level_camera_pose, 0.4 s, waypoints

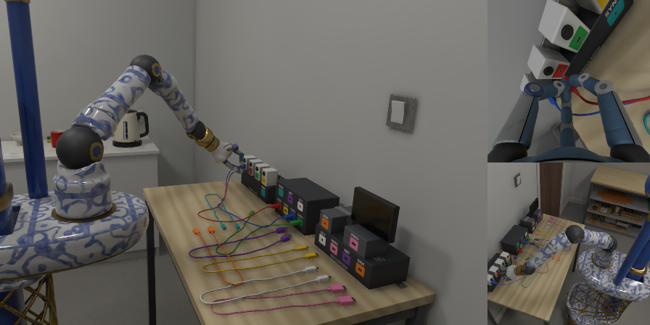R 7 451 1502, 70 66 28, -61 75 -25, 4, tips 0 -5 143, 12 2 145, -12 2 145. Base. Camera 547, 1 27 96, 100 -4 0
R502613626570566528439575475004t500500500i500500500m500500500 B500500500

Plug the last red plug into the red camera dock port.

R504614627569567527438574475000t500505497i483496491m516496492
